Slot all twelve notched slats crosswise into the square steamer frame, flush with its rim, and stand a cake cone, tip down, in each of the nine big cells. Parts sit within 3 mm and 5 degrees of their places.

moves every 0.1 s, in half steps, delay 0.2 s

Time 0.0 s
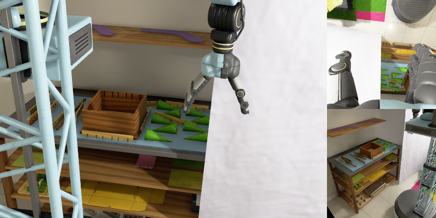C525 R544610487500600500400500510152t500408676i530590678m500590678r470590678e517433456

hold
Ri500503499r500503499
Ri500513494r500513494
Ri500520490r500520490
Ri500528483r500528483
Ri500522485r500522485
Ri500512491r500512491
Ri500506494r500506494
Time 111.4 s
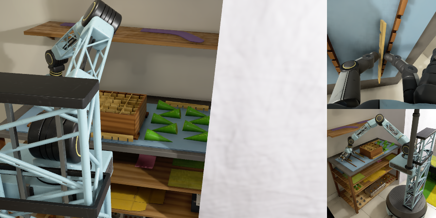C525 R361687648479595521402479501010t500482676i530624657m500515678r470624657e444561561

Rt500505500m500494500
Rt500502499m500496498
Rt500506497i500495504m500488494r500496504
Rt500511495i500493506m500481490r500493506
Rt500512494i500493506m500480490r500493506
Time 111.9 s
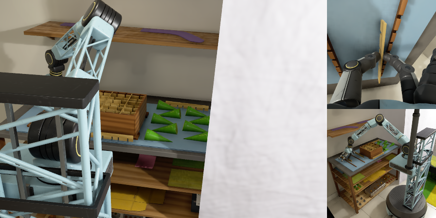C525 R361687648479595521402479501001t500486676i530624657m500511679r470624657e444561561

R500496500t500513494i500492506r500492506
R500476500i500492506r500492506
R504452498i500492506r500492506
R523434486500500498500i500492505r500492505
R544428474i500492505r500492505e538448460
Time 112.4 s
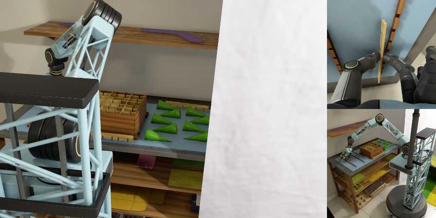C525 R361684648480595522402479501000t500487675i530613667m500510678r470613666e444560560

R570432459500502496500i500493504r500492505e553440449
R590442449500502496500i500493504r500492505
R599448444500502496500
R601452442499502494500i500495502
R603456442499504494500
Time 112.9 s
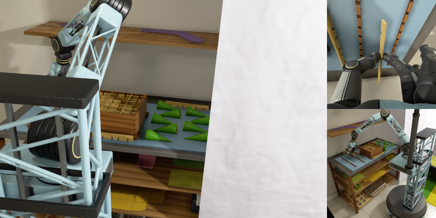C525 R378667639482596522402481502000t500487675i530602673m500510678r470601674e454546548

R603458442499504494500i500497501
R605460440499504494500i500496501e548450419
R605464440499504494500e546454417
R607472438502504496500
R607478438502504496500
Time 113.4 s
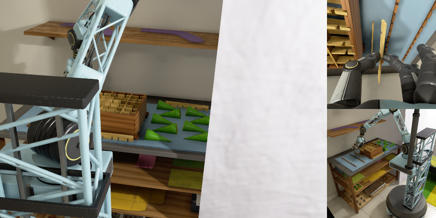C525 R405656623488596524401486505000t500487675i530595676m500510678r470599675e467529527

R607488438501506494500
R605494440503506494500
R593500445502506496500
R578504454500506496500
R548518473
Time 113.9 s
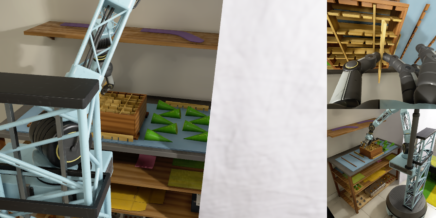C525 R433651607493596528401490509000t500487675i530594676m500510678r470599675e474517504

R519526488
R506518497
R502506500
hold
hold
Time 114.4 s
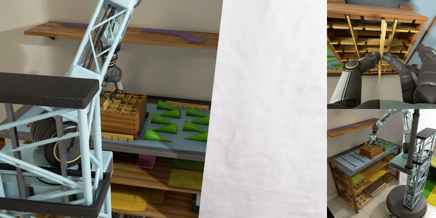C525 R442655602495596528401491511000t500487675i530594676m500510678r470599675e476516498

R500506504500500504500
R501512506501500508500
R502516504
R500514500
R496508496
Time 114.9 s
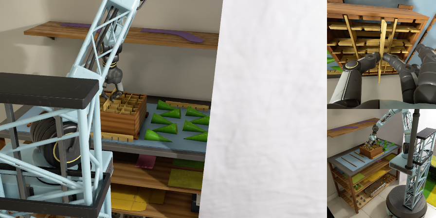C525 R442657603492596528401488511000t500487675i530594676m500510678r470599675e479517499

R499504494
R501504494498500500500
R500504498496500500500
R500508504492500503500
R500510504490500503500e526522520
